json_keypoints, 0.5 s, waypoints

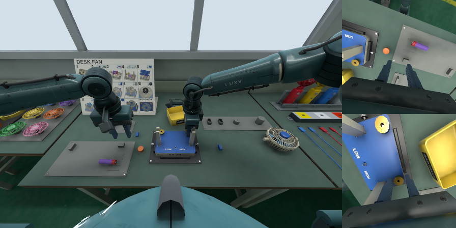R 439 -77 56, -1 -1 -100, 100 -3 -1, 33. L 378 182 107, 0 0 -100, -8 100 0, 39. Base. Head 0 42. Camera 113 0 448, 74 0 -67, 0 -100 0
{"right": {"points": [439.5, -75.7, 176.3, 412.2, -76.3, 56.4, 465.2, -77.7, 56.1]}, "left": {"points": [377.6, 181.9, 227.3, 375.8, 211.8, 107.5, 380.4, 153.1, 107.2]}, "base": [0.0, 0.0, 0.000], "head": [-0.001, 0.731]}

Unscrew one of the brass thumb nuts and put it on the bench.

{"right": {"points": [439.2, -76.0, 176.2, 421.8, -81.5, 56.3, 456.0, -73.5, 56.1]}, "left": {"points": [377.9, 181.3, 227.0, 375.7, 211.6, 107.3, 381.0, 153.0, 106.8]}, "base": [-0.4, 0.3, 0.000], "head": [-0.001, 0.730]}
